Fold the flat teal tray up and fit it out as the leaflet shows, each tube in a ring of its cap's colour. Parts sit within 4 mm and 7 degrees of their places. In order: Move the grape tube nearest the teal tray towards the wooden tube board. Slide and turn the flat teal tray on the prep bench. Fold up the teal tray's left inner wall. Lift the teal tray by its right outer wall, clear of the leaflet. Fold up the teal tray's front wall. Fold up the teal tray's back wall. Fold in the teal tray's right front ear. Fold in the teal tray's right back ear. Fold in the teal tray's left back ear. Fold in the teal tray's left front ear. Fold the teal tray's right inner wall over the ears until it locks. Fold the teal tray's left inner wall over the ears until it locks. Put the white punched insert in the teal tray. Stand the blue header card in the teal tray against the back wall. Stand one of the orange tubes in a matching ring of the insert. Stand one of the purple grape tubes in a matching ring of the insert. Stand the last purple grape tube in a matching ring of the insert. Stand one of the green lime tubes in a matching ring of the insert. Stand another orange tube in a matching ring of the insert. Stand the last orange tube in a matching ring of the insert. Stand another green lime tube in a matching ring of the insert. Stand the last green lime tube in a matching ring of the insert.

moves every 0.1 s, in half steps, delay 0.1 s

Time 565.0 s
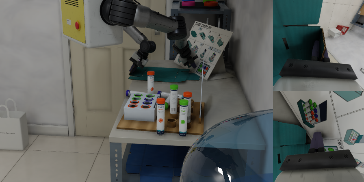C520 R586659797551576540581442506000e547585708 L491664787448585511417447515004e461583825

L454508434503480511500
L452508433502480513500
L448510432499480516500
L442510434499480516500e508526486
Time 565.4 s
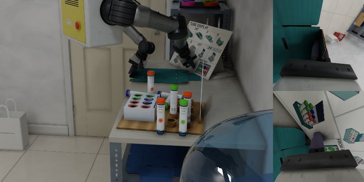C520 R584659797550576540582443507000e548585707 L490664775449586506414449504006e463586823

R498502499500502500500 L496500514502504501500e498494503
R498502499500502500500 L501502536
hold
hold
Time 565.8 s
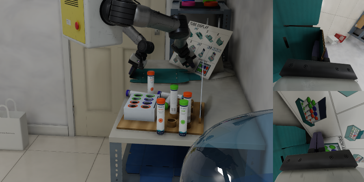C520 R583659797549577541582443508000e549585707 L489664776451587506413451506003e462585824

hold
hold
hold
hold
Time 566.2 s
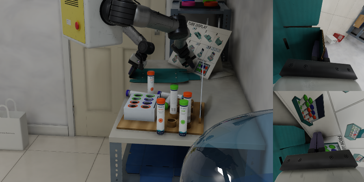C520 R583659797550577541582443508000e548585707 L490664775449586506414449505003e462585823

hold
hold
hold
hold
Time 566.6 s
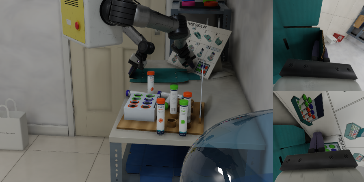C520 R583659797550576541582443508000e549585707 L490664775449586506414449505003e462585823

L497500501500500500500
R499502497
R488504485498500503500 L497502501497500498500
R476508471495502509500 L499504502494500494500
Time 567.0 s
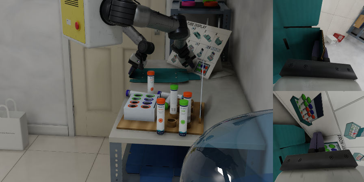C520 R582659796550577541582443508000e550584706 L489664775450586506414450505003e462585824

R464506463495502511500 L501504503
R460506459495502511500
R461506457495502511500e529484476 L502500501
R463508461495502511500
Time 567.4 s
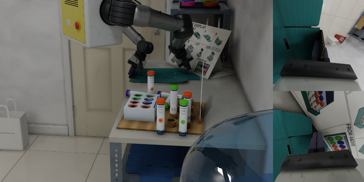C520 R575661788544582537586450508000e557581700 L489665776452588504412452506003e460585824

R471512470495502509500
R483516482496502507500
R493520493499500506500
R499522497499500506500
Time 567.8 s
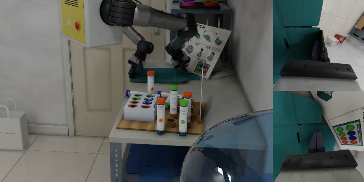C520 R569663783540585535589455508000e558582697 L489665776452588504412452506003e460585824

R501522498
R498520499500500504500 L501500503500502500500
R497518493499502502500 L497500520498510499500
R496516488 L496502540498522496500
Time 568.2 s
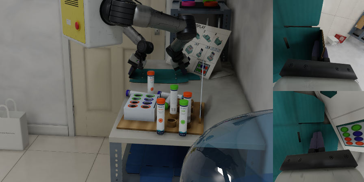C520 R569666783537586534590458508000e558583697 L490665776452588505412452507003e460585825

R493516481498502499500 L494502551498528496500
R491516473498504499500 L496502552497532498500
R492516467496506500500 L503502552497536501500
R497516463496506500500 L512502552499536502500
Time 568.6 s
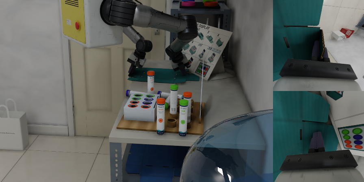C520 R569666779539586532590457506000e559583695 L490665788457589514414455523003e456581827

R502516459497506498500e512496484 L523500547498534503500
R509516456495506497500 L528500543498532503500
R515514457494506499500 L532502539497530501500
R521516459496506500500 L535502538499528502500
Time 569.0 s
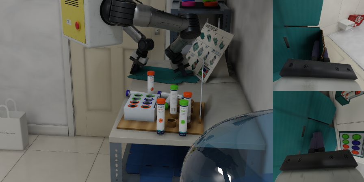C520 R570666772542586528589455503000e562581692 L496665799461589523421455542003e458579827

R525516464497504498500 L538502533499526502500
R527516467497504498500 L541502528499524502500
R526516474497504498500 L544502525499522502500e531490488
R523516479 L545502526501522503500
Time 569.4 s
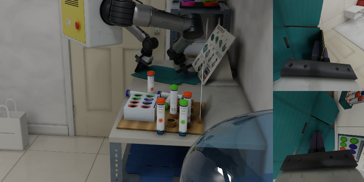C520 R574666767543586525589455501000e565580688 L505665806466590529429455555003e463577825

R518514483498502499500 L543500522499520502500
R517512487498502499500 L537500516499516502500
R522498499500502493500 L524500508499512502500
R530480512501500484500
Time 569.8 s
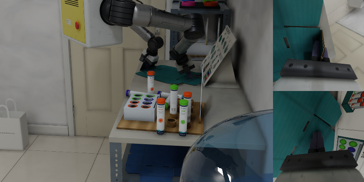C520 R577666765545586523589454500000e565580687 L514665811469589533436455562003e468577823

R537464520502500478500e495480520
R539454524503502476500e495474520
R536456522504502479500e495478516
R530464516502502482500
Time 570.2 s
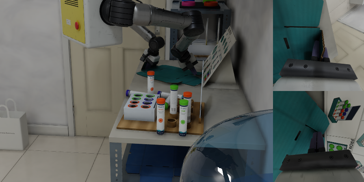C520 R585658769558578524581441499000e564576691 L514665811469589533438455564003e468577823

R515478509
hold
hold
hold
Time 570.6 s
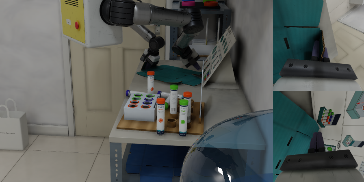C520 R588654770562575524577436498000e564574692 L514665810469589533438455564003e468577823

hold
hold
Re503500499 Le499502502
hold
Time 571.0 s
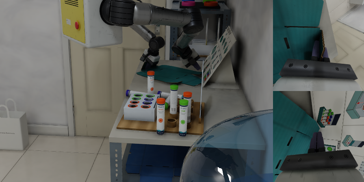C520 R588654770562575524577436498000e564574692 L514665810469589533438455564003e468577823

R501498498e506504494 L500498500e494508506
Re509508494 Le493510507
Re509512494 Le493514507
Re509510494 Le493514507
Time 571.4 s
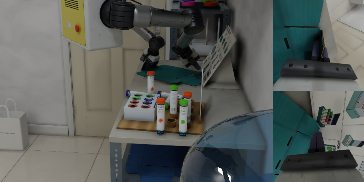C520 R588655770562575524577436498000e566576691 L514665811469589533438455564003e467579824

Re509510494 Le493516507
Re507512493 Le492518509
Re506512494 Le490516508
Re506512494 Le492516505
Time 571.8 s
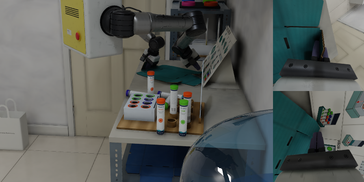C520 R588654770562575524577436498000e567578689 L514665810469589533438455564003e465583826

Re503510495 Le495514504
R502502501e503510495 L500502500e495512504
R500502500e502510497 Le495510504
Re502506497 L500502500e499508502
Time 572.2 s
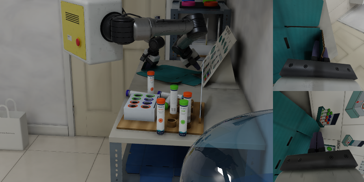C520 R588654770562575524577436498000e568581688 L514665810469589533438455564003e464586827

hold
hold
R500500500501500498500 L500500500
hold
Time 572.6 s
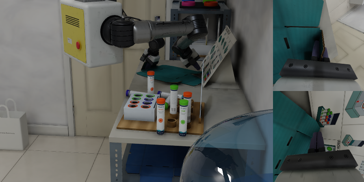C520 R588654770562574524577436498000e568581688 L514665810469589533438455564003e464586827

R500502500
hold
hold
hold
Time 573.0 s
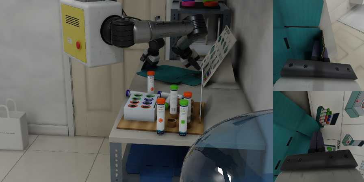C520 R588655770563574524577436498000e568581688 L514665811469589533438455564003e464586827

hold
hold
hold
hold
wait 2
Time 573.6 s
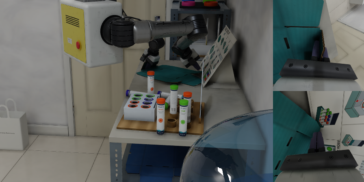C520 R588655770563574524577436498000e568581688 L514665810469589533438455564003e464586827

R505502519
R510504541498502499500
R514506558497502498500
R516506566498502496500
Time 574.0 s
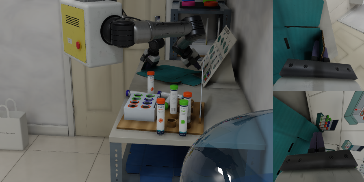C520 R590655778563574522576435498000e564584695 L514665810469589533438455564003e464586827

R518508565
R518510558498500499500
R520510548
R520508536
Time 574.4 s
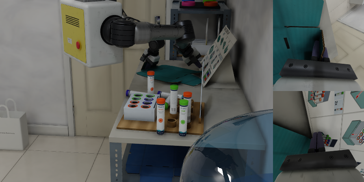C520 R594657790564574521576435498000e554592706 L514665811469589533438455564003e464586827

R522508518 L506502501
R523506505 L513504501
R525506497 L518504502
R526506495 L515504502
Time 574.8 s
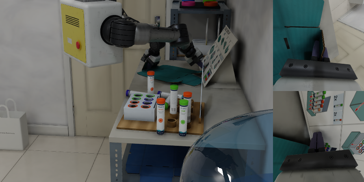C520 R599658793564573521575434498000e550595709 L517666811469589533438455564003e465587826

R526508495 L506502501500498500500
R525508494 L499502502500498500517
R523508493
hold
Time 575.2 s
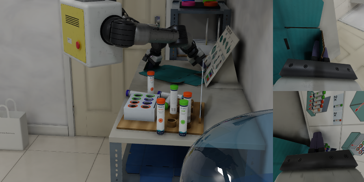C520 R601659793564574521576435498000e549596710 L518666811469590532438456565004e466587826

hold
hold
hold
L503504502
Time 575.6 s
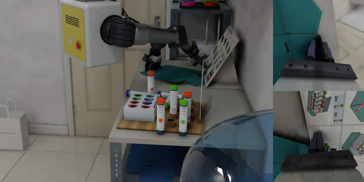C520 R602659793564573521575434498000e549597710 L517665811469590532438455564020e466587826

L515504514
L526504526
L536504537
L541504540
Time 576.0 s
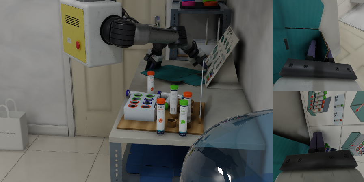C520 R602659793564573521575434498000e549597710 L522665815469589532438455564019e468587825

L538504538
L532504532
L520504522
L510504511503500499481
